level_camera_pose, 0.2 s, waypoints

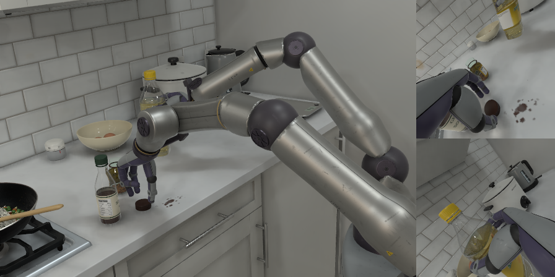R -203 433 1468, -96 21 17, 17 0 99, 76, tips 17 4 137, 27 96 138, 6 97 138, -16 97 134. L -207 556 1102, 1 100 1, 71 0 -70, 53, tips 17 -18 137, 26 -87 138, 6 -88 138, -11 -30 88. Camera 1505, -2 35 94, 100 7 0
R449608617404521517517500599076t500500500i500500500m500500500r500500500 L448639526501600501571500430053t500500500i500500500m500500500r500500500

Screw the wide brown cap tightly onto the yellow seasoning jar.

R449608617403521516516500599103t499487499i502519499m500517499r499514500 L448643526500600501571500429052t499501500i500501500m500502501r500499500
